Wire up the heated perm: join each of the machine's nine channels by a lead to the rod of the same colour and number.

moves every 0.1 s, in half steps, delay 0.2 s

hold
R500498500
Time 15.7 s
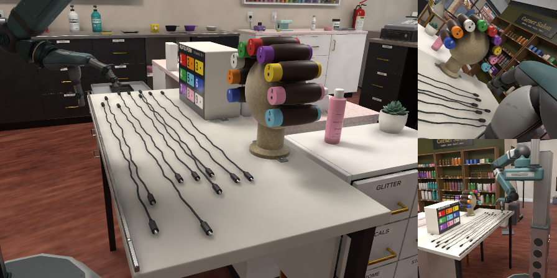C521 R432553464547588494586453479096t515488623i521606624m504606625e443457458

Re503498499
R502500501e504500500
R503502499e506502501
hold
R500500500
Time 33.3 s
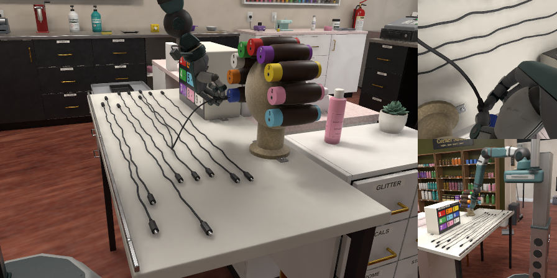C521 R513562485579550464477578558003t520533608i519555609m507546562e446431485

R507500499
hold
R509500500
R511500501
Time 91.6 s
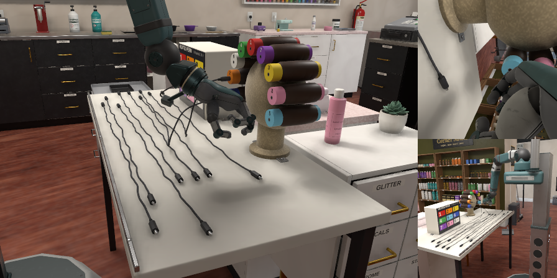C521 R517560423531573439591495541013t517527606i517567608m507544574e443439450

R501468498
R501484498
hold
hold
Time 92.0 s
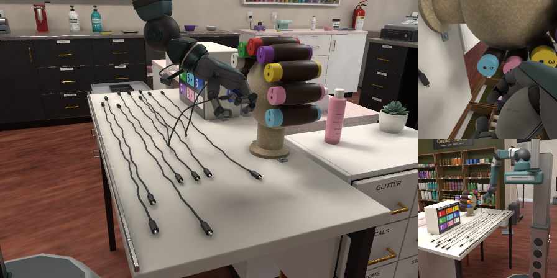C521 R517553423531573439591496541013t517527606i517567608m507544574e443432450

R501500498500500500500
hold
R500500500
R499504502
R499514502e500514500
R500528500e500528500
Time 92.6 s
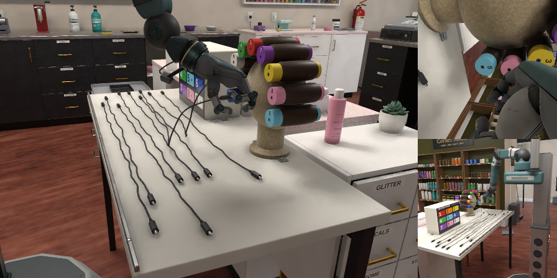C521 R517553422531573439591496541013t517527606i517567608m507544574e443432450

R500542500e500542500
R500552500e500552500
R500556500e500556500
R500552500e500552500
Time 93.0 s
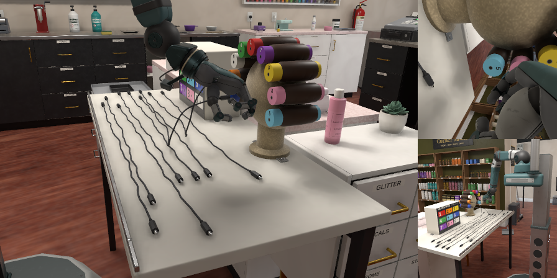C521 R517561423531573439591496541013t517527606i517567608m507544574e443440450

R500548500e500548500
R500544500e500546500
R500544500e500544500
R500542500e500542500
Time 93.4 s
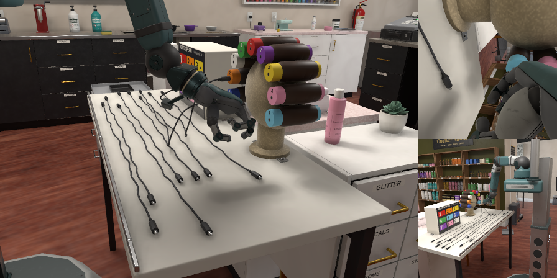C521 R517572423531573439591496541013t517527606i517567608m507544574e443451450

R500542500e500542500
R500542500e500542500
R500538500e500538500
R500528500e498528499
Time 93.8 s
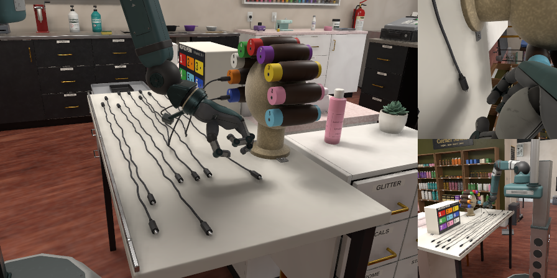C521 R517581422531573439591496541013t517527606i517567608m507544574e443460450

Re497514501
hold
hold
hold
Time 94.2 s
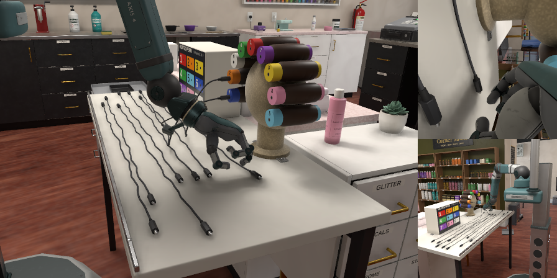C521 R517584422531573439591496541013t517527606i517567608m507544574e443463450

hold
R516502508500498500500
R533504513500496500500
R546506519500496500500
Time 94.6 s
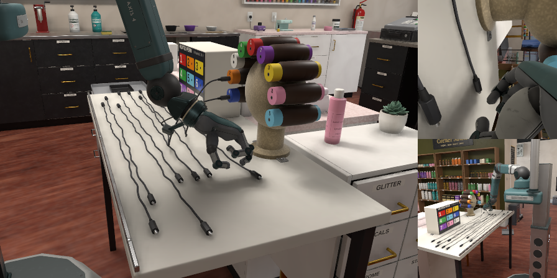C521 R518584423531573439591496542013t517527606i517567608m507544574e443464450

R551506519502496501500
R543504518502496501500
R533502515500496500500
R517502510
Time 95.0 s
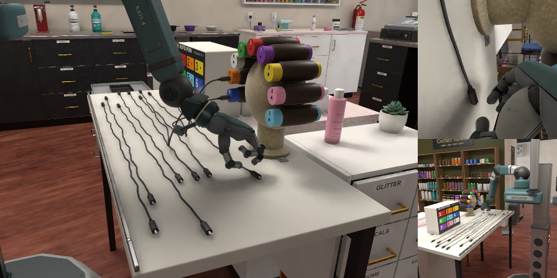C521 R527585426532574441590496544013t517527606i517567608m507544574e444468453

hold
hold
hold
R500512500
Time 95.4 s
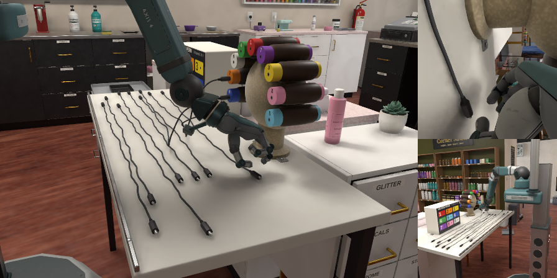C521 R530585427533574441589496545013t517527606i517567608m507544574e444470453

R500524500
R500534500
R500534500
R499528502
R500518500
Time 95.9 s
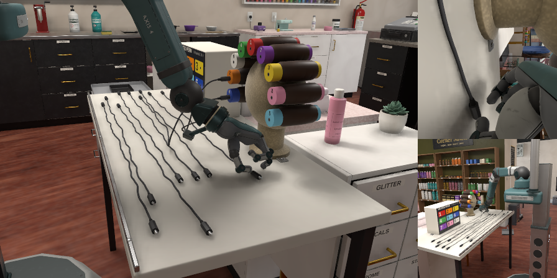C521 R530591427533574441589496545013t517527606i517567608m507544574e445475453

R500510500
hold
Rt502499501
Rt502504501i501495500
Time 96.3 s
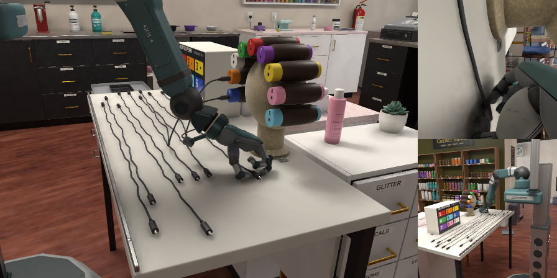C521 R530593427533574441589496545013t516528606i517567607m507544574e445477453

hold
hold
Ri500495500
hold
Rt501498500i500495500
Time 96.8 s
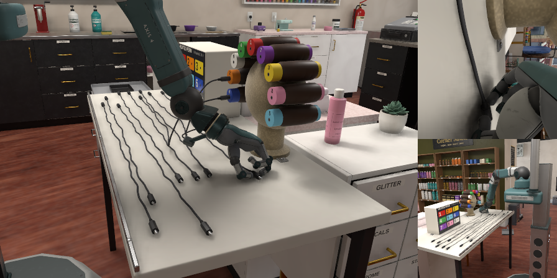C521 R530593427534574441589496545008t516530606i518563607m507544574e445477453

Rt501497500i500495500
hold
Ri500495501
hold
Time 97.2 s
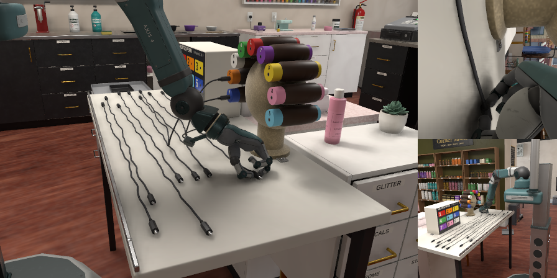C521 R531593428534573441589495545007t516529606i518560607m507544574e445477454

Ri501495500
Ri501495500
Ri501495500
Ri500495500
Rt501504499i501496498
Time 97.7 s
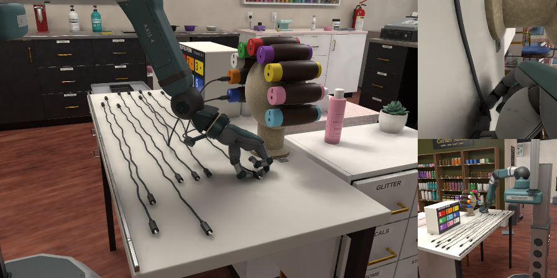C521 R531593428534573441589495545006t517528606i519556608m507544574e445477454

Rt502514494i503488492m500500498
Rt503523489i505481485m500500497
Rt503523487i505478483m500500497
R498508499t504523486i506475482m500500497
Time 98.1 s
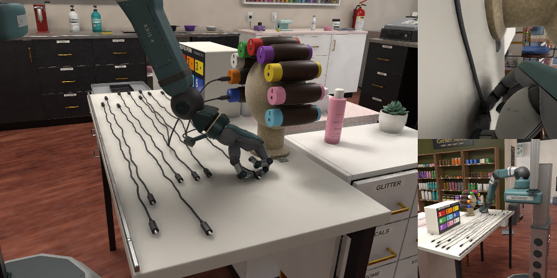C521 R531593427534574441589495545003t517531606i519555608m507544573e445477453

R498502499i506475481m500500497
R498494499m500500497
R498484499t503523484i506475479m500500497
R493472497t502522485i506476480m500500497
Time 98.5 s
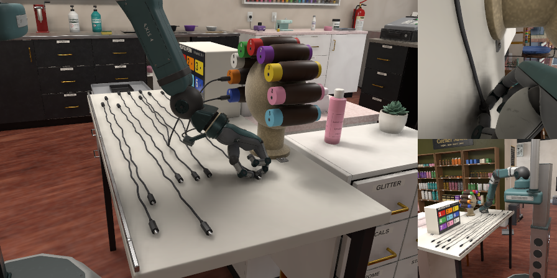C521 R530592428533574441589496545002t518533607i519556609m507544569e445476453

R482466492500502500500t500519486i505480484m500500497
R476468489t499515490i504483488m500500497
R478476490500502500500t498510492i503487491m500500497
R486486493500502500500
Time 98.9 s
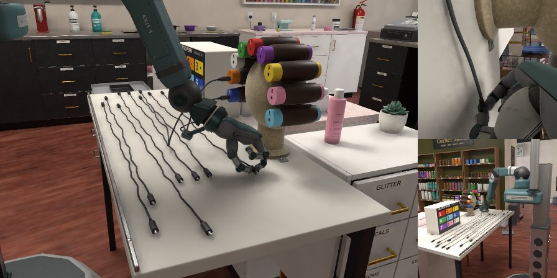C521 R528587427533574441589496545002t520532608i519555609m507544565e444469453

R493494497m500501498
hold
hold
hold
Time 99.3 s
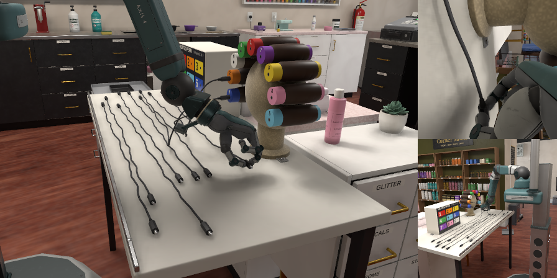C521 R525584426532574441590496544002t519532608i518555609m507545562e444466452

R500498500495496502500
R499494502489490506500
R498490504482484509500
R496488505479482512500
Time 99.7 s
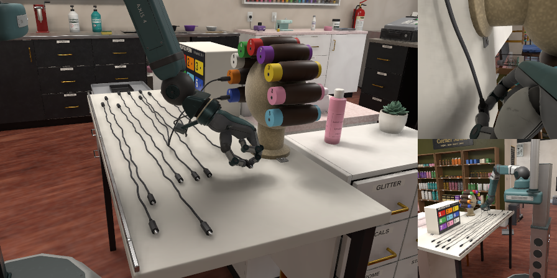C521 R525583426533571438588500548002t519533608i518555609m507545562e444465452

R494488504475478515500
R494486504473476516500
R494486504473474516500
R492486503473474516500
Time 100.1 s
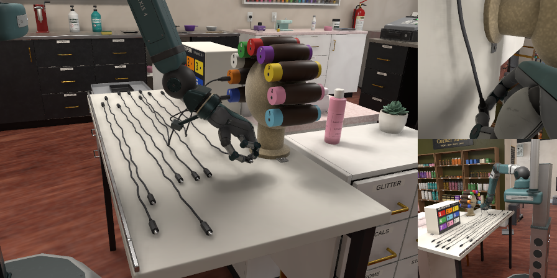C521 R525581426536564432580516558002t519533608i518555609m507545562e443462453

R495484502474474514500
R495484502474474514500
R495484502474474514500t497510493
R493482501475474515500
